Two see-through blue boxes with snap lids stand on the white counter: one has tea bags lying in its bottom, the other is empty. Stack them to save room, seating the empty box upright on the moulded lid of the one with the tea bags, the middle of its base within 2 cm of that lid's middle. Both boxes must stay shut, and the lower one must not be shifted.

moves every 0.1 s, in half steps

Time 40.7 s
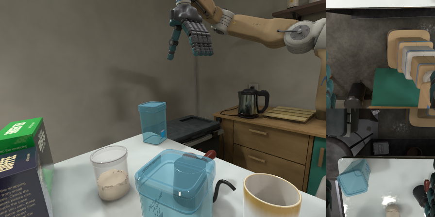C513 R528483439500600500564500424156t500404681i543593684m514593684r486593684l457593684e585446490 L689484280500600500435500576156t500597680i543407683m514407683r486407683l457407683e771420296

R508498503 L506498499
R498502506498498499500e480538498
R485510507492496497500e457568492
R466528513487494494500e467562491
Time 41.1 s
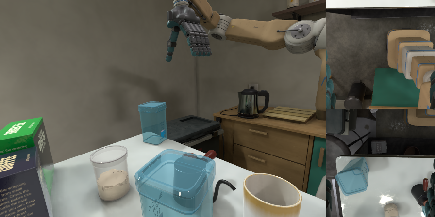C513 R525485439502600496566495425156t500404681i543593684m514593684r486593684l457593684e582453490 L689484280500600500435500576156t500597680i543407683m514407683r486407683l457407683e770419296

R453546526483492493500e479542495
R445560537477488494500 L506498502
R443570543472488498500
R445576547471488504500
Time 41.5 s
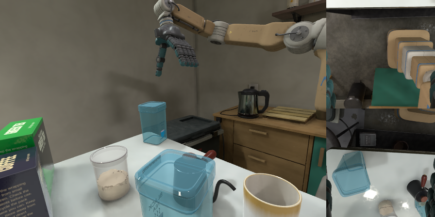C513 R512499447508597478572479433156t500404681i543593684m514593684r486593684l457593684e580459491 L689484280500600500435500576156t500597680i543407683m514407683r486407683l457407683e771420296

R447580548469488510500
R452582547468490514500
R458582546467492519500
R470578543471492521500
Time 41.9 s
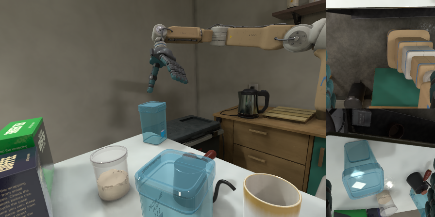C513 R501517456501589455579472446156t500404681i543593684m514593684r486593684l457593684e582462494 L689484280500600500435500576156t500597680i543407683m514407683r486407683l457407683e771420296

R481572538471494524500
R490564532473496525500
R499558529476498524500
R504552525476500524500
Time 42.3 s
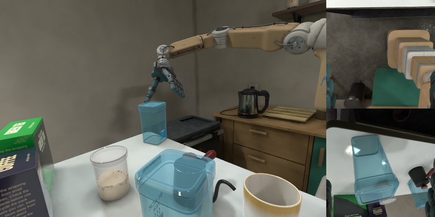C513 R498532462489578438586476455156t500404681i543593684m514593684r486593684l457593684e586463498 L689484280500600500435500576156t500597680i543407683m514407683r486407683l457407683e771420296

R509550521476502527500
R513548519478504528500
R518546520478506528500
R520544517479508529500
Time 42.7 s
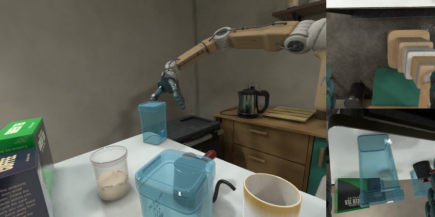C513 R500543466473562426588486455156t500404681i543593684m514593684r486593684l457593684e591465502 L689484280500600500435500576156t500597680i543407683m514407683r486407683l457407683e771420296

R522540513482510529500
R525534510483510527500
R523528506487510522500
R519522504491510516500
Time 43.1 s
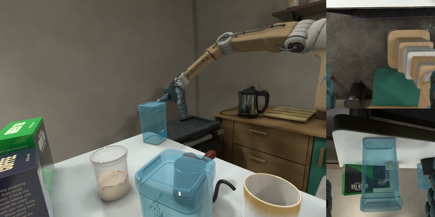C513 R503550468457547423586497450156t500404681i543593684m514593684r486593684l457593684e598471508 L689484280500600500435500576156t500597680i543407683m514407683r486407683l457407683e770420296

R513512502496506509500
R512504501498504506500
R507498500
R506496499
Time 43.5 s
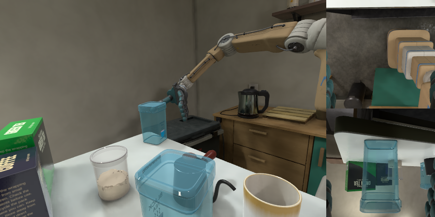C513 R504552469452544424585500447156t500404681i543593684m514593684r486593684l457593684e600472510 L689484280500600500435500576156t500597680i543407683m514407683r486407683l457407683e770419296

hold
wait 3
R506494499
R508490499
hold
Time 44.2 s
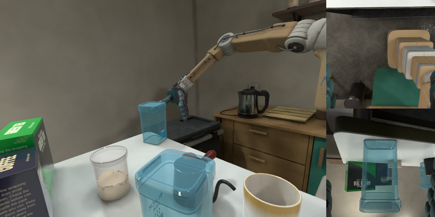C513 R504552469453544424585500447156t500404681i543593684m514593684r486593684l457593684e600471510 L689484280500600500435500576156t500597680i543407683m514407683r486407683l457407683e770419296

hold
hold
hold
R495496487t500504500i500496500m500496500r500496500l500496500
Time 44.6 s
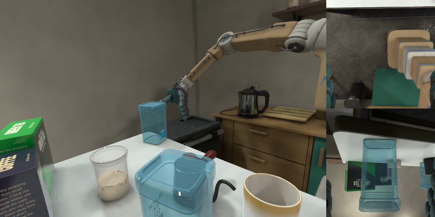C513 R504552468453544424585500447156t500404681i543593684m514593684r486593684l457593684e600470509 L689484280500600500435500576156t500597680i543407683m514407683r486407683l457407683e770419296

R485498470t500510500i500490500m500490500r500490500l500490500
R471500451t500511500i500488500m500488500r500488500l500488500
R462504436t500510499i500489499m500489499r500489499l500489499
R457508429t500509499i500489500m500489500r500489500l500489500
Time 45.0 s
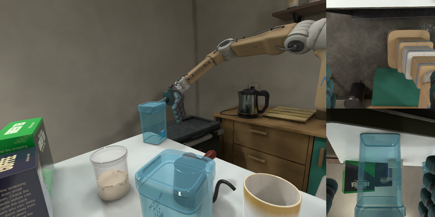C513 R497553457453544423585500448137t500416681i543579684m514579684r486579684l457579684e599479510 L689484280500600500435500576156t500597680i543407683m514407683r486407683l457407683e770419296

R461510431t500510499i500490500m500490500r500490500l500490500
R468508441t500509499i500495500m500495500r500495500l500495500
R474504453t500504500i500496500m500496500r500496500l500496500
R485500470t500501500i500501500m500501500r500501500l500501500
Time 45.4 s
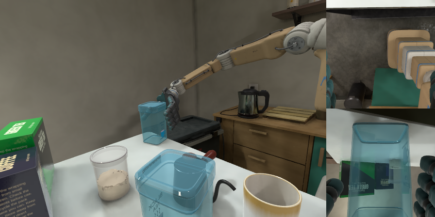C513 R489556445453544423585499448121t500424681i543571684m514571684r486571684l457571684e597493507 L689484280500600500435500576156t500597680i543407683m514407683r486407683l457407683e771420296

R493498483500500503500t500502500i500498500m500498500r500498500l500498500
R500498493t500502500i500499500m500499500r500499500l500499500
R504496498500500500500t500503500
Rt500507501i500497500m500497500r500497500l500497500
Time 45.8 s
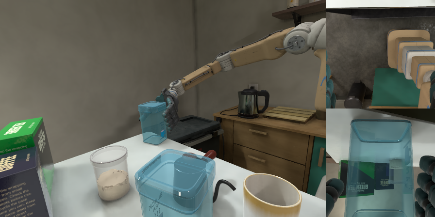C513 R489556444453544423585500448119t500426681i543571684m514571684r486571684l457571684e596495506 L689484280500600500435500576156t500597680i543407683m514407683r486407683l457407683e771420296

Rt500502500i500499500m500499500r500499500l500499500
Rt500499500
hold
Rt500498500
R503496502
hold
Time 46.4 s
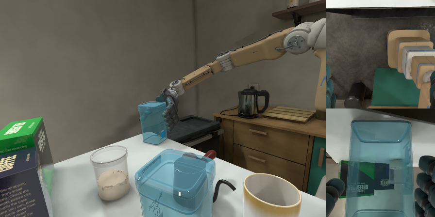C513 R489556444453544423585500448117t500427681i543570684m514570684r486570684l457570684e596495506 L689484280500600500435500576156t500597680i543407683m514407683r486407683l457407683e771420296

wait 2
R504496498t500504500i500495500m500495500r500495500l500495500
R502496497t500510500i500489500m500489500r500489500l500489500
Rt500511500i500488500m500488500r500488500l500488500
Rt500511500i500488500m500488500r500488500l500488500
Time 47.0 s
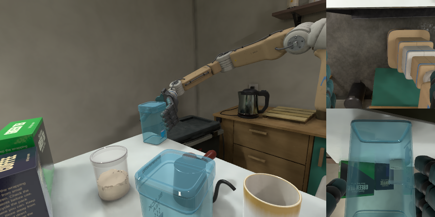C513 R488556443453544423585500448102t500433681i543561684m514561684r486561684l457561684e596496505 L689484280500600500435500576156t500597680i543407683m514407683r486407683l457407683e770420296

R504496501t500511500i500488500m500488500r500488500l500488500
Rt500511500i500490500m500490500r500490500l500501500
Rt500498500i500495500m500501500r500501500l500503500
Rt500501500i500499500m500499500r500499500l500499500
Rt500506500i500497500m500497500r500497500l500497500
R504494501t500512500i500495500m500495500r500495500l500495500
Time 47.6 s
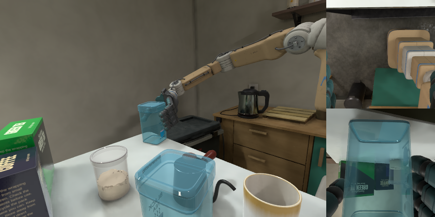C513 R488557443453544423585500448091t500437681i543554684m514554684r486554684l457554684e596496505 L689484280500600500435500576156t500597680i543407683m514407683r486407683l457407683e770419296

R503484500t500512500
R503472495t500512500
R506458485i500495500
R510446472
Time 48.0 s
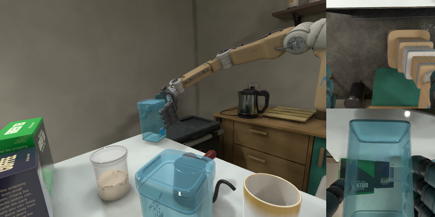C513 R488552442453544423585500448090t500438681i543554684m514554684r486554684l457554684e595490506 L689484280500600500435501576156t500597680i543407683m514407683r486407683l457407683e771420296

R512442455
R513446443
R512462452
R510476468
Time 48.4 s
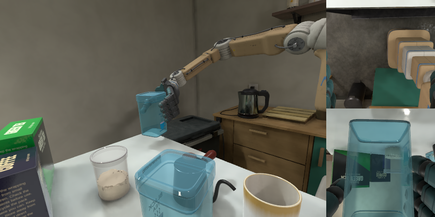C513 R490543432453544424585500447090t500438681i543554684m514554684r486554684l457554684e592477505 L689484280500600500435500576156t500597680i543407683m514407683r486407683l457407683e770419296

hold
hold
R506494502
hold
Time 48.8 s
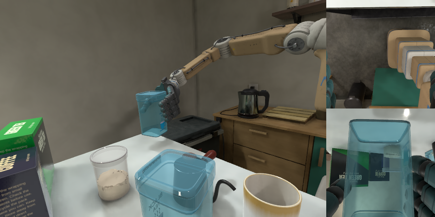C513 R490542430453544423585500448090t500438681i543554684m514554684r486554684l457554684e592476505 L689484280500600500435501576156t500597680i543407683m514407683r486407683l457407683e771420296

hold
hold
R507492500
hold
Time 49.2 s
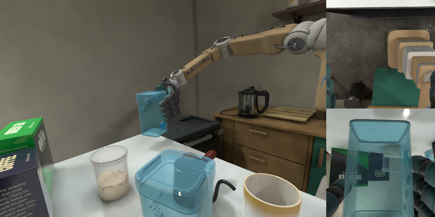C513 R490542430453544423585500448090t500438681i543554684m514554684r486554684l457554684e592476505 L689484280500600500435500576156t500597680i543407683m514407683r486407683l457407683e771420296

hold
hold
R499482492
R490468483
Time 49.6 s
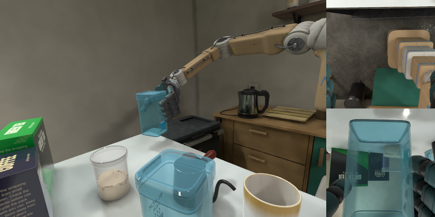C513 R490541429453544423585500448090t500438681i543554684m514554684r486554684l457554684e592476504 L689484280500600500435500576156t500597680i543407683m514407683r486407683l457407683e771420296

R479452468
R472440453
R467430435
R468428424
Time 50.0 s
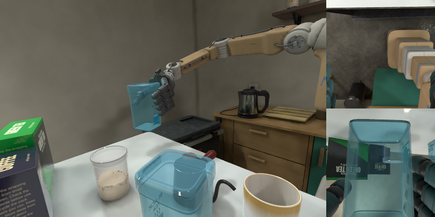C513 R483530419453544423585500448090t500438681i543554684m514554684r486554684l457554684e588478501 L689484280500600500435500576156t500597680i543407683m514407683r486407683l457407683e771420296

R471430416499500502500
R475436410
R483442403
R490448400
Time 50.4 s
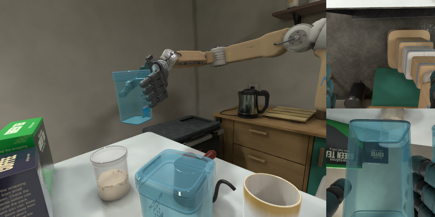C513 R477518403453544423585500448090t500438681i543554684m514554684r486554684l457554684e580491493 L689484280500600500435501576156t500597680i543407683m514407683r486407683l457407683e771420296

R496454397
R501458394
R510464392
R514468393
